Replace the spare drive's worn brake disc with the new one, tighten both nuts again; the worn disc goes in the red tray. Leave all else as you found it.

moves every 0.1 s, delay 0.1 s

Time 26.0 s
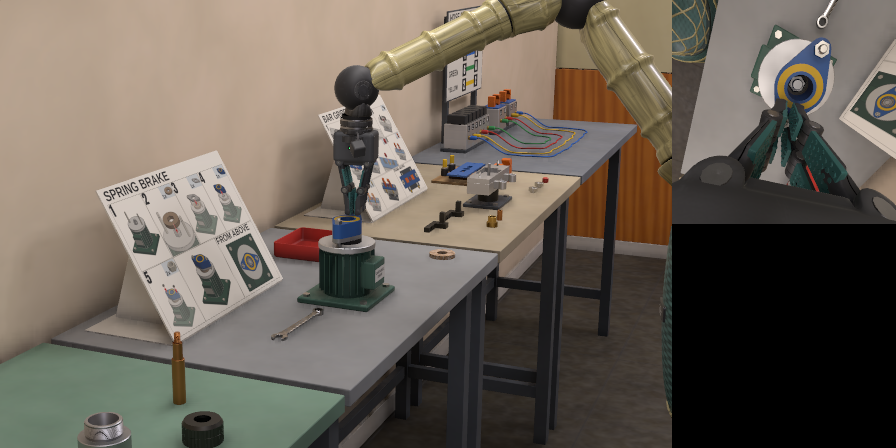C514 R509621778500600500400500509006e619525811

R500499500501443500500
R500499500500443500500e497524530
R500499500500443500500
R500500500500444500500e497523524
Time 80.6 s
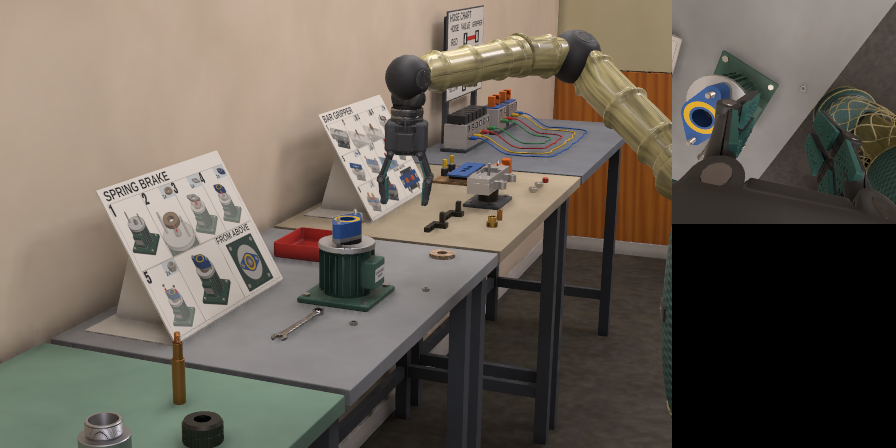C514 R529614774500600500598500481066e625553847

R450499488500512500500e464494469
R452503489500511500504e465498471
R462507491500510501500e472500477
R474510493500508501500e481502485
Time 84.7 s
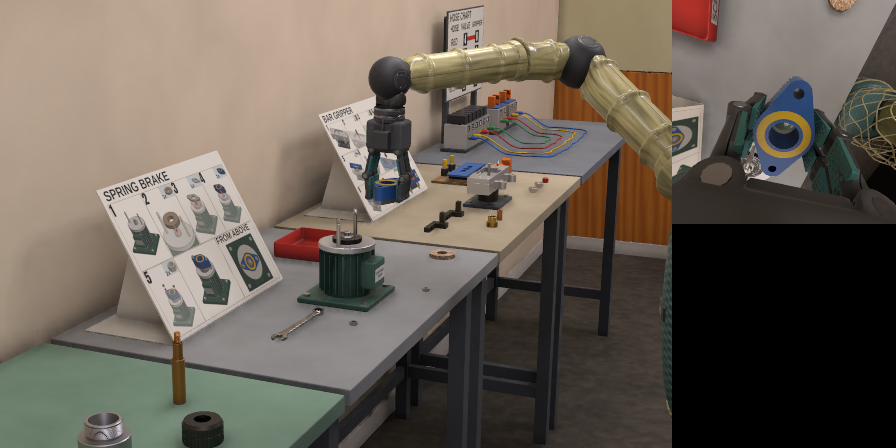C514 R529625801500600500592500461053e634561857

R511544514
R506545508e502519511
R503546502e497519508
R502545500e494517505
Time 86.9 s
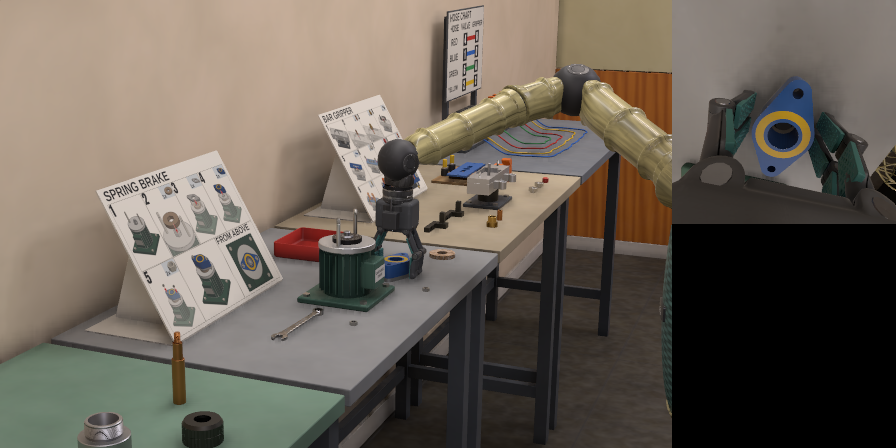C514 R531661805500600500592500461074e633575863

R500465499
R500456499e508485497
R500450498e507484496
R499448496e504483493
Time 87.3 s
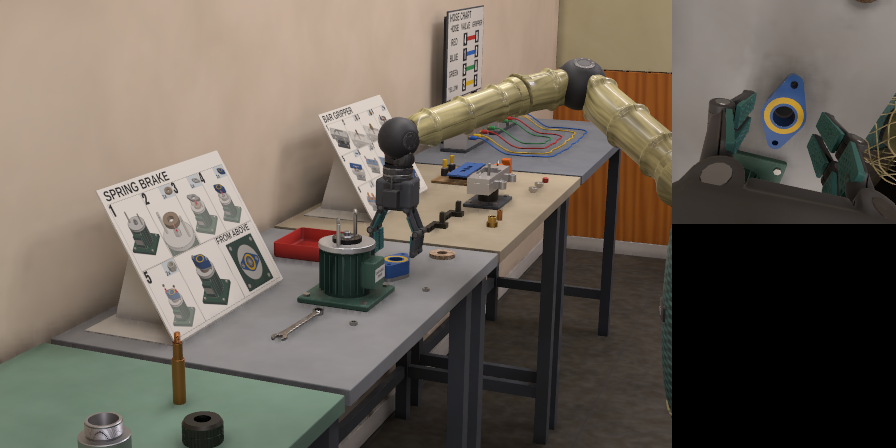C514 R531645805500600500592500461074e637569862

R495448492e499480489
R491451486e493479486
R485458480e485479482
R480465473e478480477
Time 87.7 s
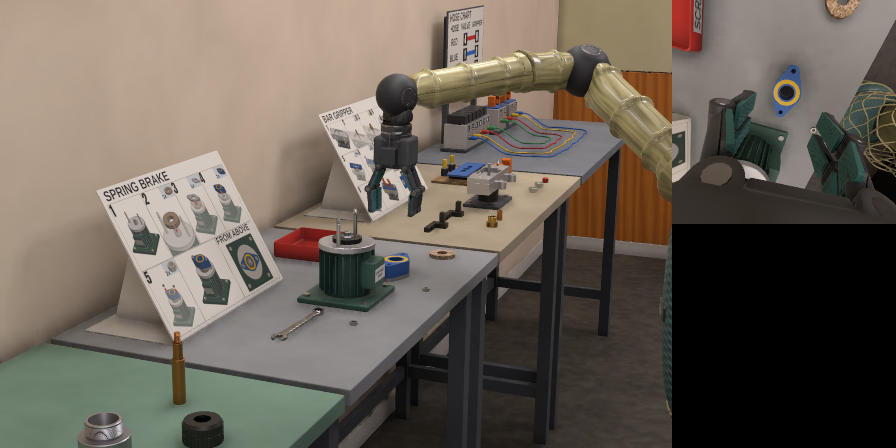C514 R528623800500600500592500461074e634560856

R476477466e472482473
R472486460e467485471
R470494458e465488470
R470499459e465492469
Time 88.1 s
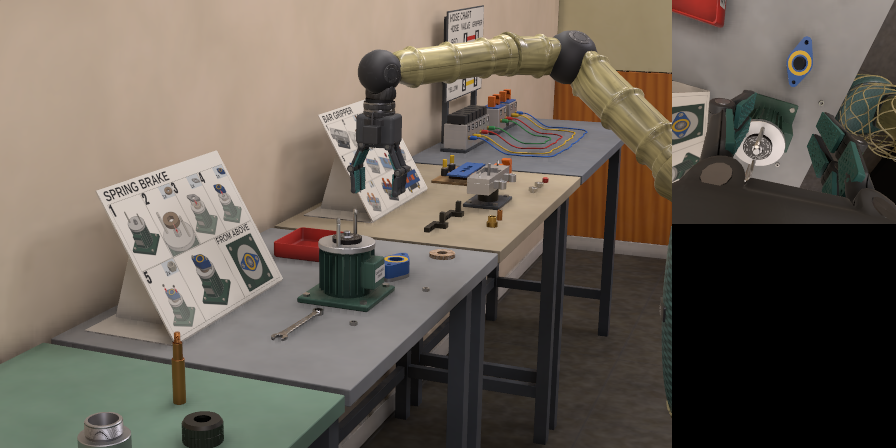C514 R516614783500600500592500461074e620553844

R473503463e469496472
R477505469e474498477
R485508479
R492512488
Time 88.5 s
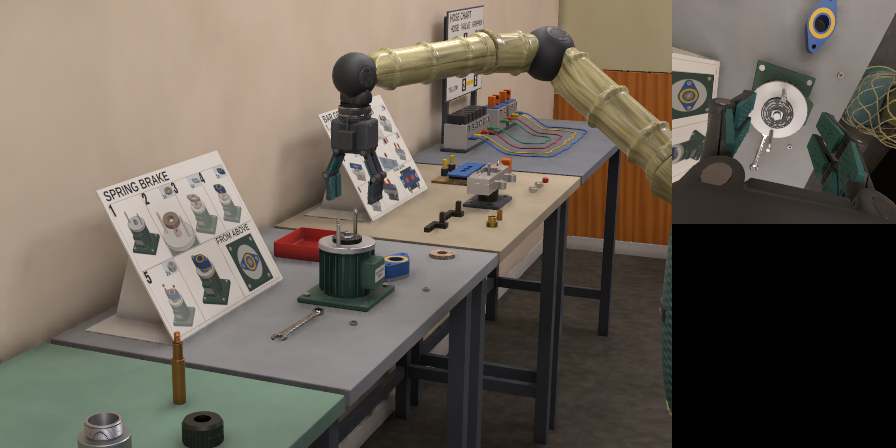C514 R506616769501600500592500461074e608552833

R497520495
R499527499
R500528500e496512506
R500525500500500500497
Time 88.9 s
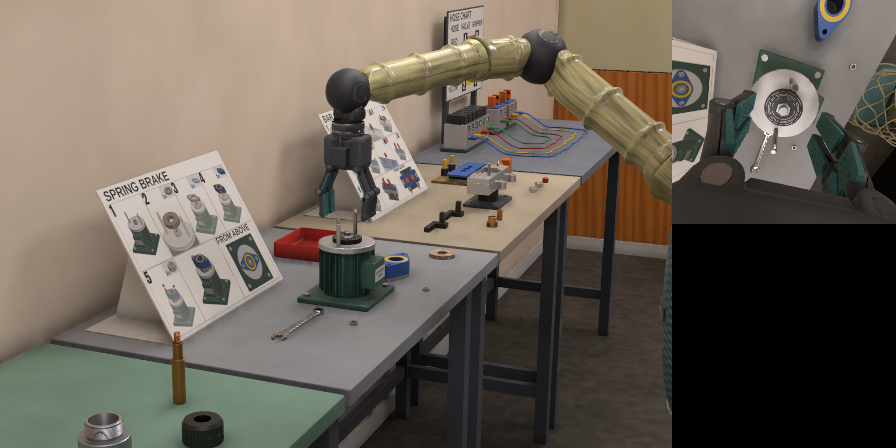C514 R505626768500600500592500461074e606555833

R500520500
R500514499
R501507500
hold
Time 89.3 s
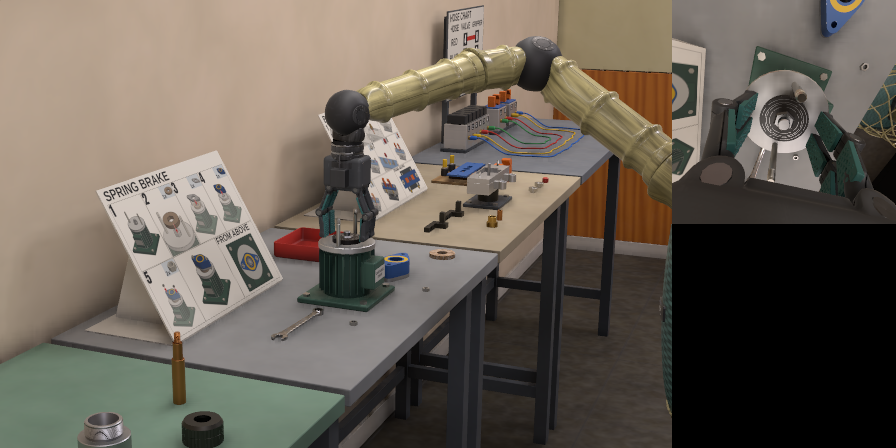C514 R505633768500600500592500461071e605557834

hold
hold
hold
hold
R500500499500500500460
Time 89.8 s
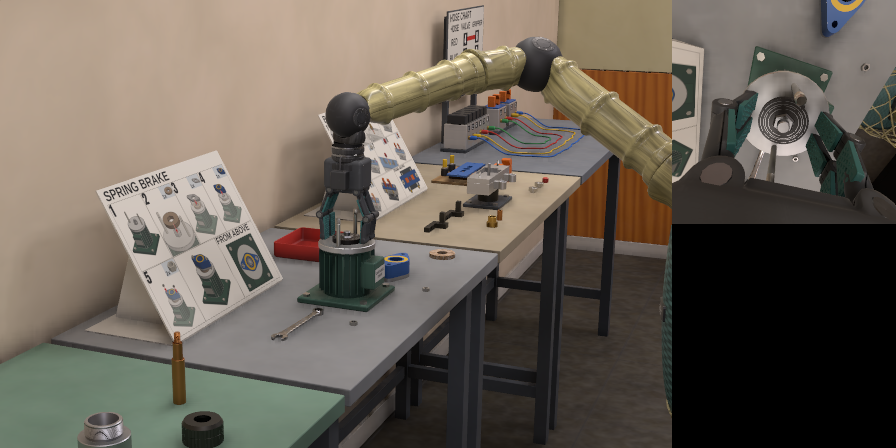C514 R505633768500600500592500461071e605557834

R500500499500500500460
R500499500500500500460
R500500500500500500460
R500500499500500500490
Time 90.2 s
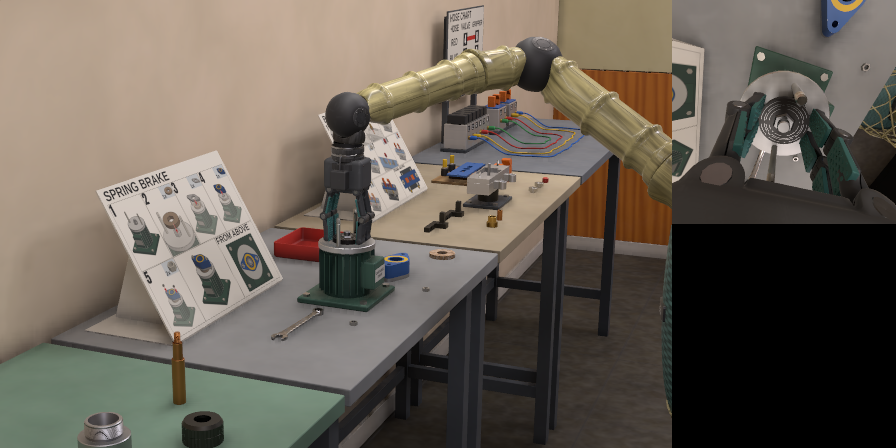C514 R505633768500600500592500461054e605557834

R500500499500500500490
R500500500500500500490
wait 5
R500490499
R500480500e504495500
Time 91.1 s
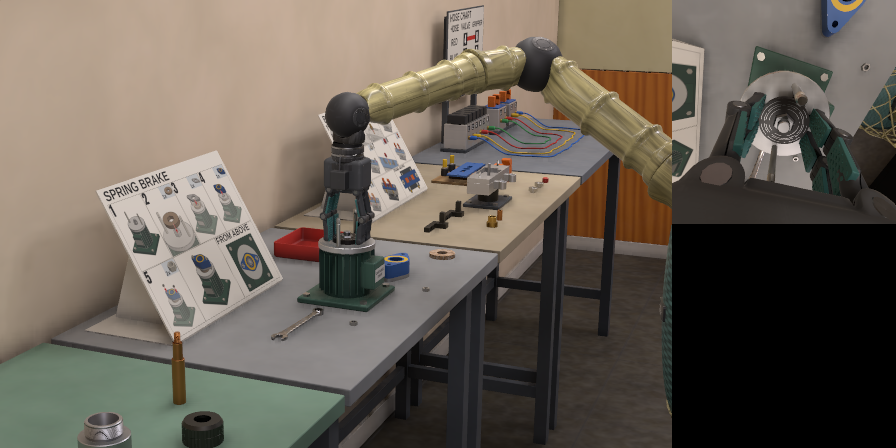C514 R505633768500600500592500461054e605556834

R501472501e505493499
R500471504e506492499
R496472514e507494501
R494476525e508497505
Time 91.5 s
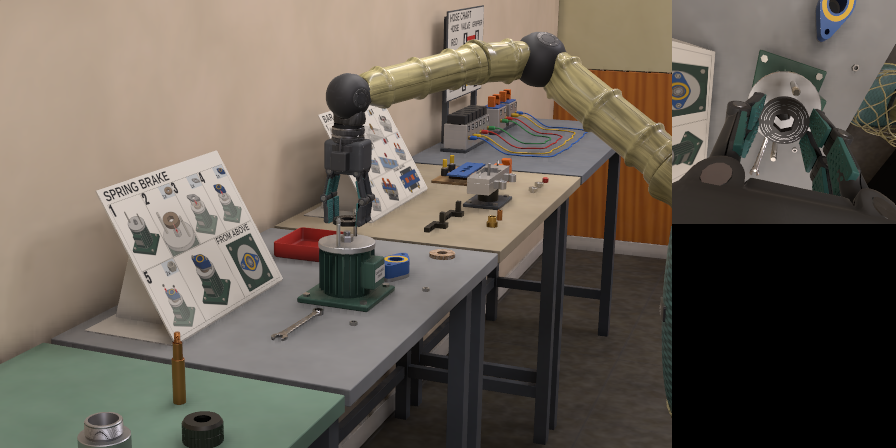C514 R504619771500600500592500461054e608554834

R492483537e508502509
R489490546e507506511
R488496550e506509512
R488501550e505510511
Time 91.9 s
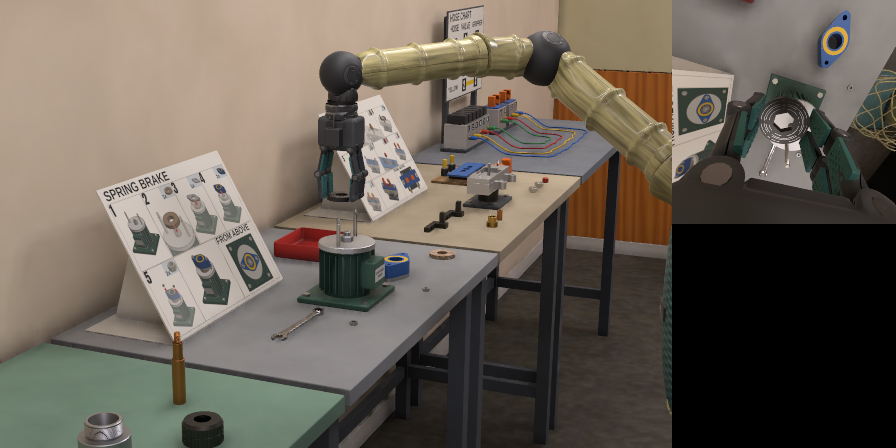C514 R500614790500600499592499461054e610556838

R489505549e503511510
R489509549e502513511
R489515548e500515510
R489519546e499516509
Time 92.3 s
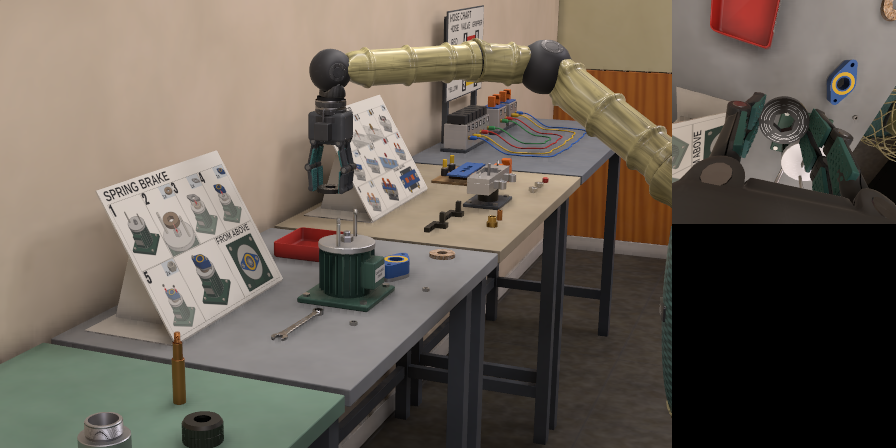C514 R495617809501600499592499461054e611562843

R489523544
R489525543
R490528542
R490529541e495520507
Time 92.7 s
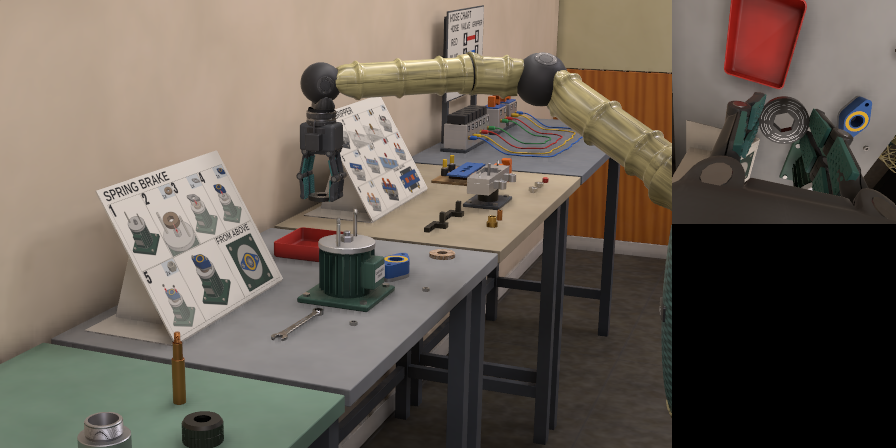C514 R490628829501600499592499461054e609569846

R490529540e495523507
R491530538
R492528532
R494524524
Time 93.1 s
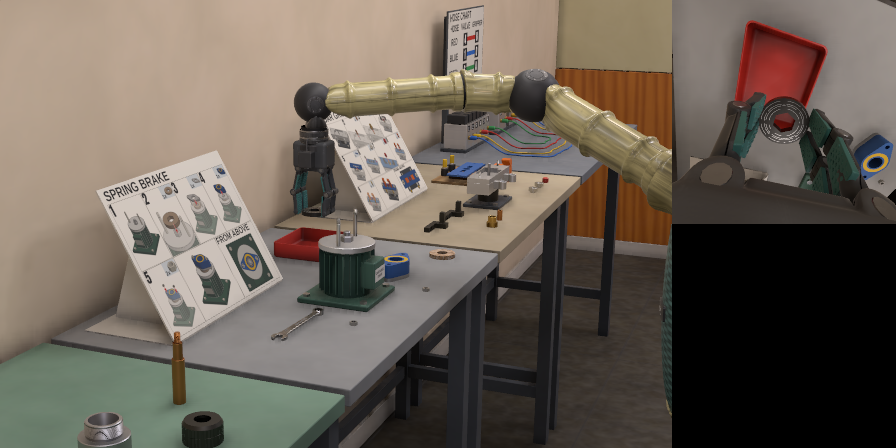C514 R485642848501600499592499461054e606578848

R497519514
R499514505
R499507501
hold
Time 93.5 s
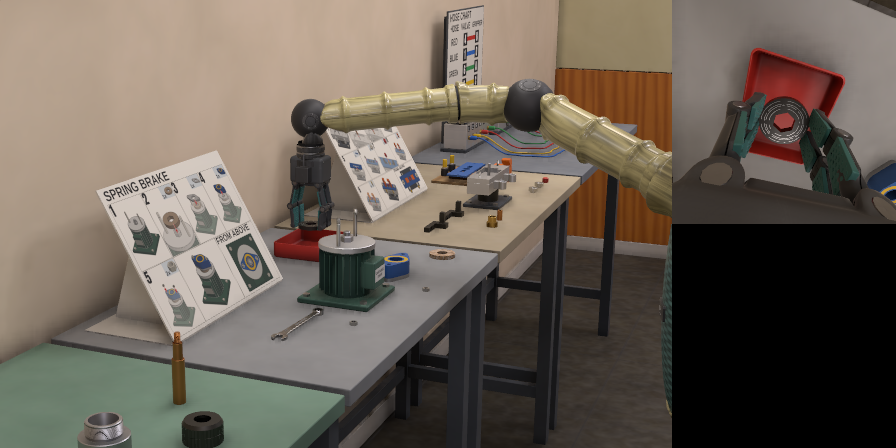C514 R484649852500600500592500461054e605581848

hold
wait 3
R501499498
hold
hold
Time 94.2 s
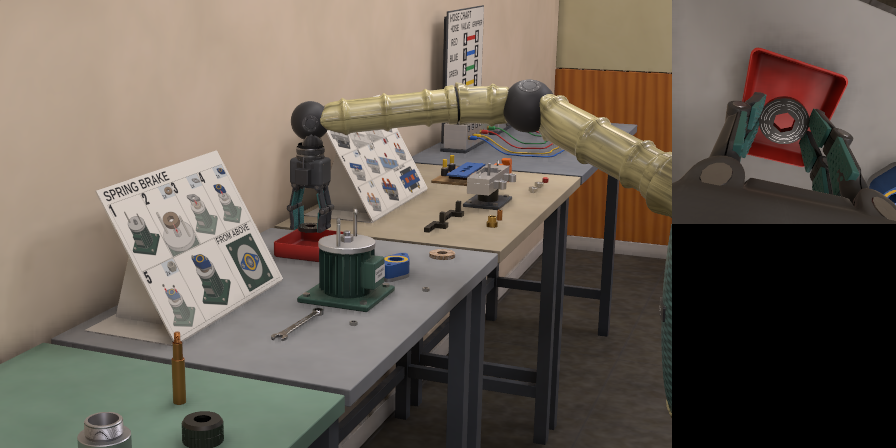C514 R485649851500600500592500461054e605581848

hold
R500509499
R500519499
R500524500
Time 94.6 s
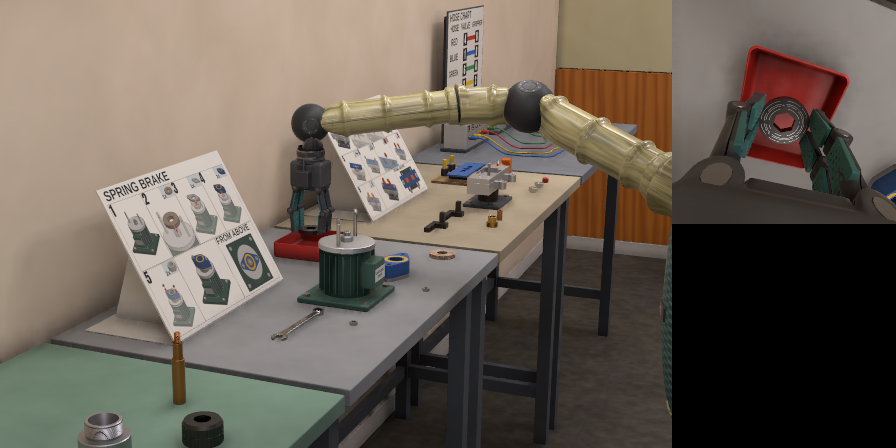C514 R485653851500600500592500461054e604583848

R500521500e500511504
R500515499
R500510499
R500505499
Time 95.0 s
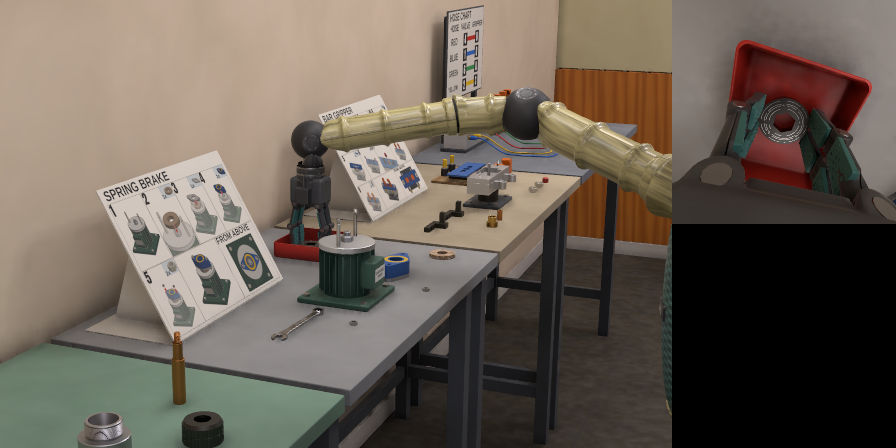C514 R484661851500600500592500461054e604586849

hold
hold
R500500499
R500499499500500500513
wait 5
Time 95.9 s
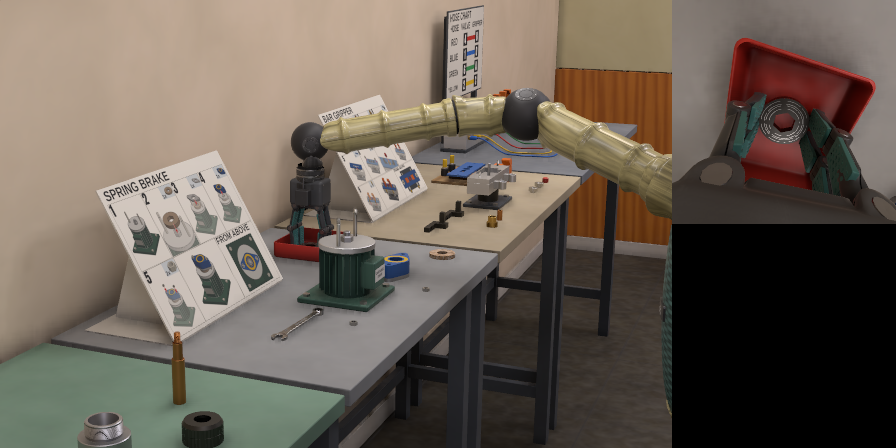C514 R484661851500600500592500461064e604586849

hold
hold
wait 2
R501489499
R501480499
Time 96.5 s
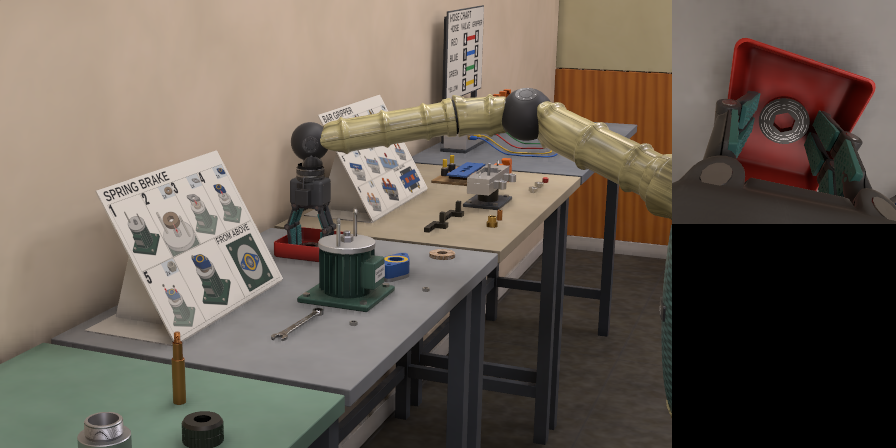C514 R484660851500600500592500461067e604585849

R500474499
R501474499
R507477498500502500500e511492504
R516482497500503500504
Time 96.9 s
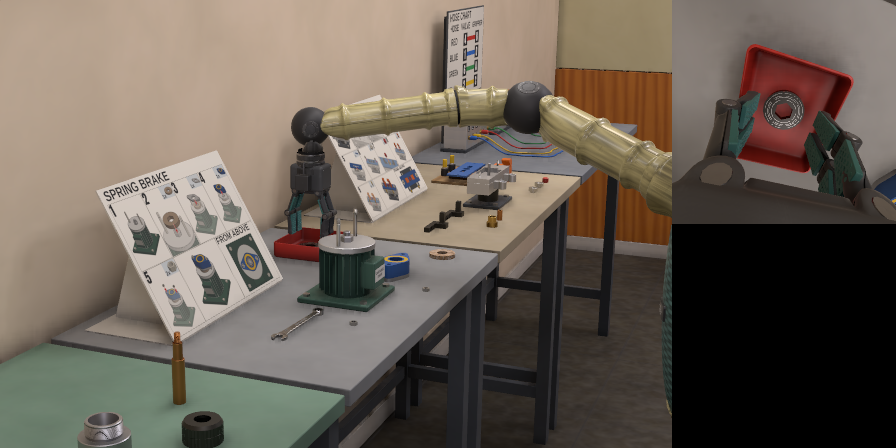C514 R485649851500600500592500460067e606581849

R530488496500504500500
R541491493500505500506
R548494492500506500500e546493526
R549497492500505500500e546497525
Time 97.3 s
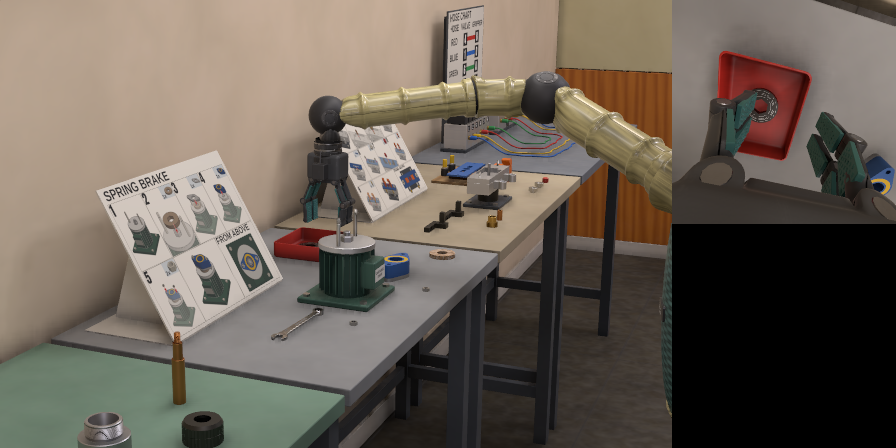C514 R499645849499600501589501454073e622576858

R550500492499505499500e545500523
R550500492499505499504e544502521
R550499491499505499500e545505520
R550500492499505499503e544508518
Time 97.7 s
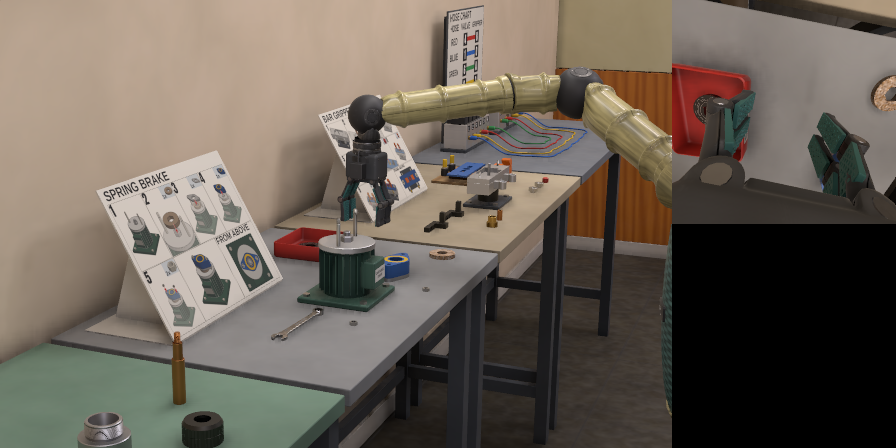C514 R524644846499600501585501447077e643577868

R551501492499505499500e544511517
R551501492499505499500e544514516
R549502492499506499500e542516514
R547505492500506499504e540521513
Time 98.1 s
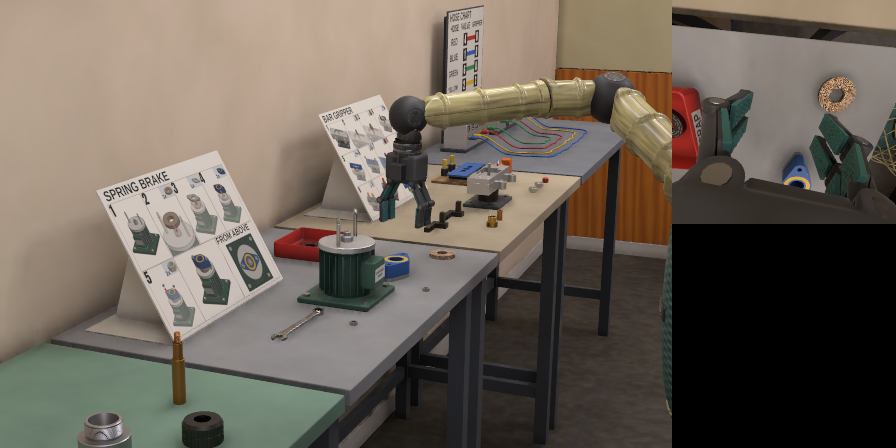C514 R543645843499600500581501441081e663583876

R539508494500505498500
R529512496500504498500
R517514497
R508513498499502499500
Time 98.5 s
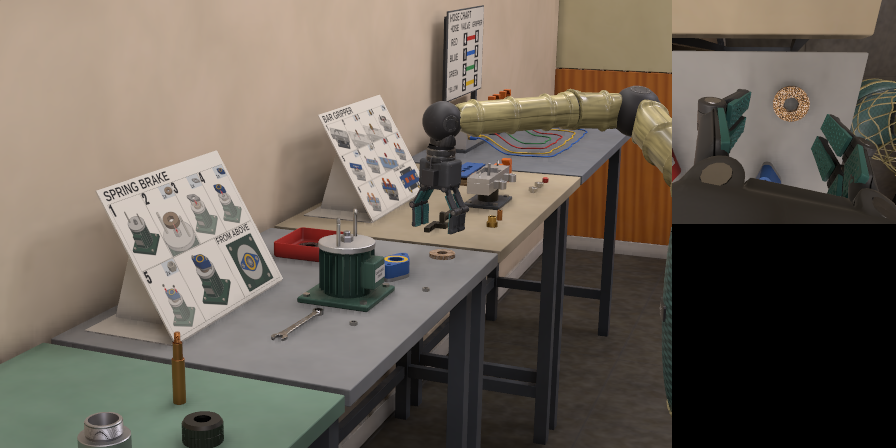C514 R559650841499600501576501436085e673591879

R502507499
hold
hold
R500506499500499500494
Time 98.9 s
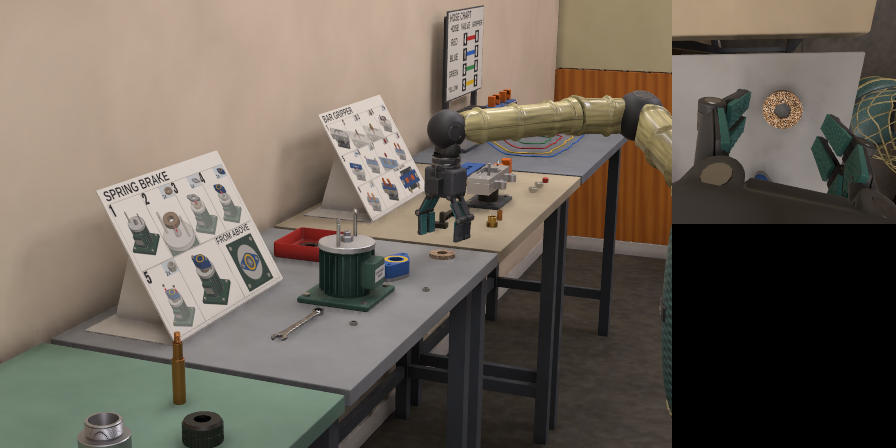C514 R559651841500600500575500434085e674591879

R499513499500499500491
R498517499
R499517499
R500513499
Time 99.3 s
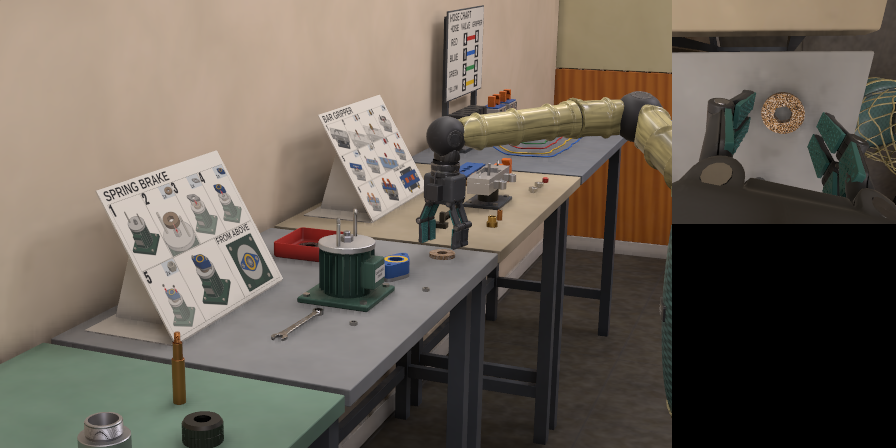C514 R559657841500600500576500435076e673592880

R500509499
hold
R500501499
hold
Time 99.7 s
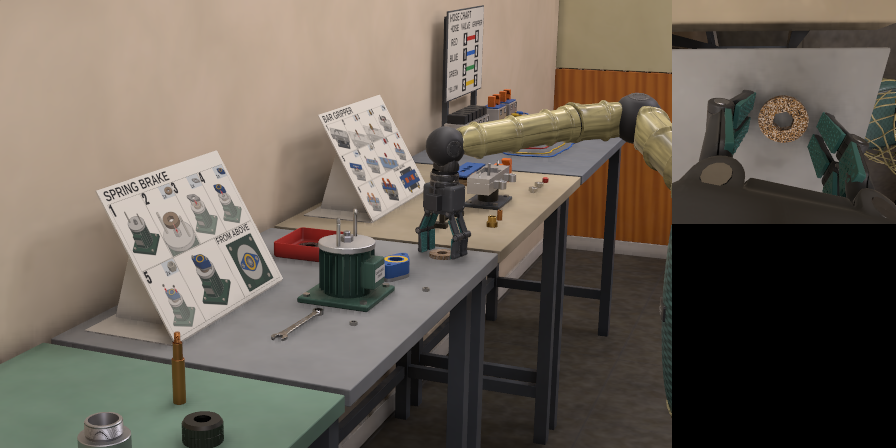C514 R559661841500600500576500435076e673593880

hold
R500500500501500500460
R500500500501500500460
R500499499500500500460
R500499499500500500490
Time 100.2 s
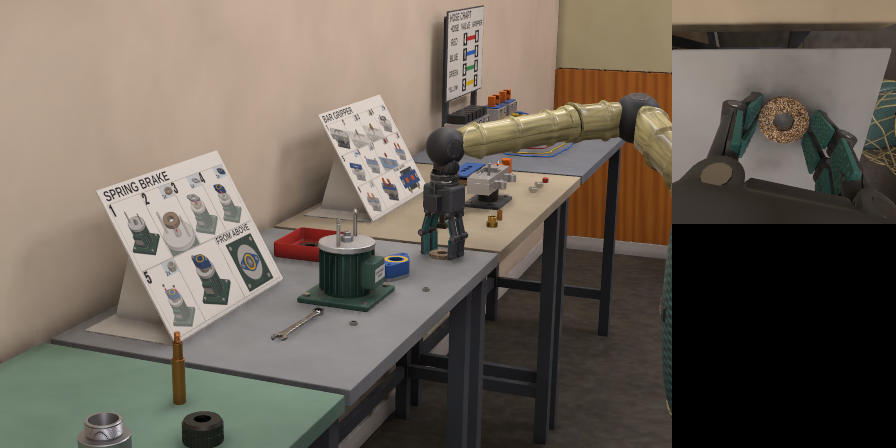C514 R559661841500600500576500435054e673593880

R500499500500500500490
R500499499500500500490
hold
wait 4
R500490500
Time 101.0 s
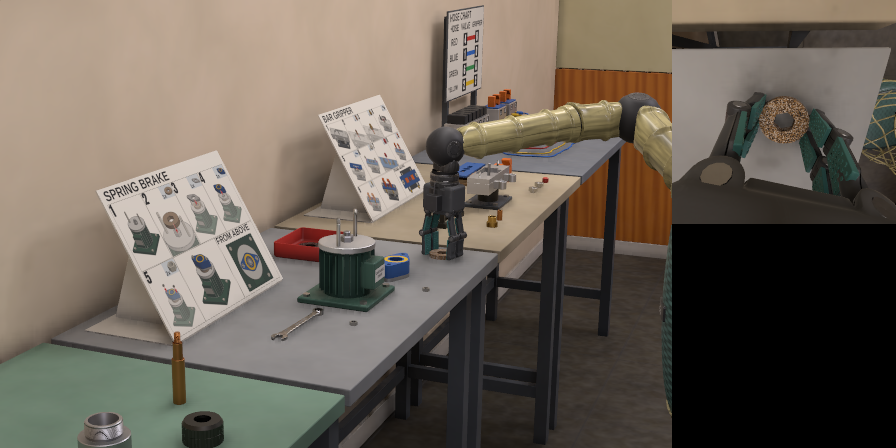C514 R559661841500600500576500435054e673593880

R500479498500499500500e502498500
R496467493500498500500e497492498
R491460487500497500500
R484458479500496500500
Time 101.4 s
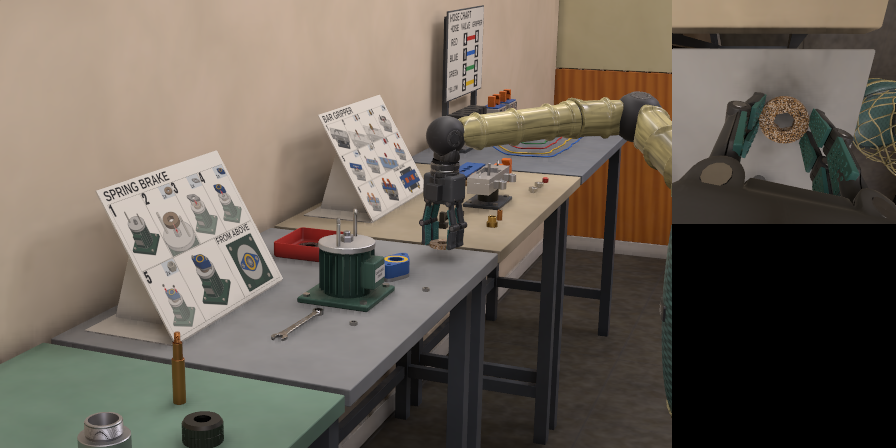C514 R558650839499600500577500437054e671589879

R480461473500496499500
R477466469500496500500
R475469466500496500500e469472485
R474471465500496500500e468474483
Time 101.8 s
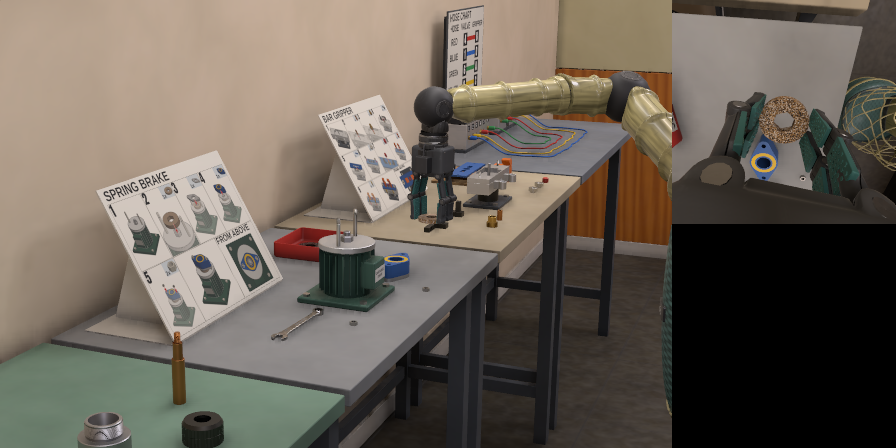C514 R547633825500600500582500442054e659575872

R474473464500496501500e468474481
R474474464500496501500e469475480
R473474464500497500500e468476478
R472478463500497500500e467478476
